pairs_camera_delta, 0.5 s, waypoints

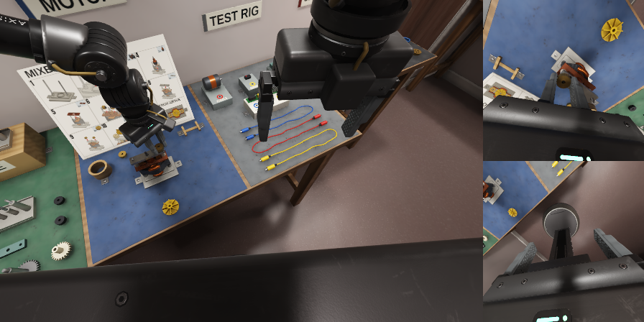R 90 -44 282, 0 53 85, 100 -6 4, 110. L -247 -43 609, 0 52 85, -59 69 -43, 25. Base. Camera 621, 0 -53 -85

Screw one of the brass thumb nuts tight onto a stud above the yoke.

R: position x=+0 y=+0 z=+0 | L: position x=+0 y=+1 z=+1 rotation rx=+0.0 ry=+3.2 rz=+5.2 grip=-10 | base forward=+0 left=+0 turn_left=+0.0
